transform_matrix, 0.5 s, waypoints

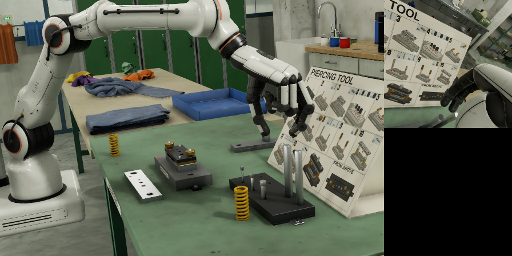R 611 -529 185, 3 -2 -100, 80 -60 3, 43, tips 22 34 176, 33 99 178, 9 98 178, -14 57 94, -30 55 85. Base. Camera 129 -1501 469, 27 93 -24, 95 -30 -9
matrix: 0.596 0.803 0.025 0.611 0.803 -0.595 -0.024 -0.529 -0.004 0.035 -0.999 0.185; gripper: 0.043; thumb: 0.022 0.034 0.176; index: 0.033 0.099 0.178; middle: 0.009 0.098 0.178; ring: -0.014 0.057 0.094; little: -0.030 0.055 0.085
base: 0.000 0.000 0.000

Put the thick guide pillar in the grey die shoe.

matrix: 0.584 0.811 0.043 0.618 0.812 -0.583 -0.029 -0.541 0.001 0.051 -0.999 0.171; thumb: 0.022 0.034 0.177; index: 0.034 0.100 0.179; middle: 0.010 0.098 0.178; ring: -0.014 0.058 0.094; little: -0.030 0.055 0.084
